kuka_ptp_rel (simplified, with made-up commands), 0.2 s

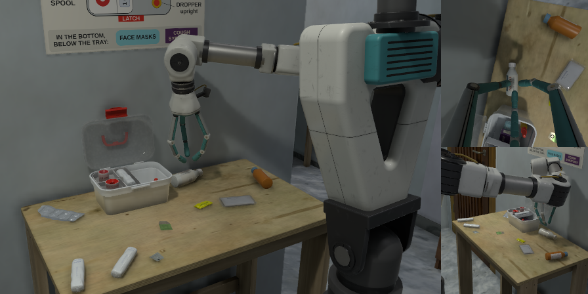R joints 84 18 -77 75 -116 98 72, 639 -19 88, 12 -15 -98, -94 30 -16, 20, tips 0 -16 199, 14 9 199, -14 9 200. Torso joints 250. Base. Camera -397 578 558, 78 -53 -35, -55 -83 3

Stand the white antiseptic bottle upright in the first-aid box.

PTP_REL {A1 -1.05, A2 1.20, A3 1.12, A4 0.95, A5 -1.98, A6 0.10, A7 12.69}
GRIP(19.5)
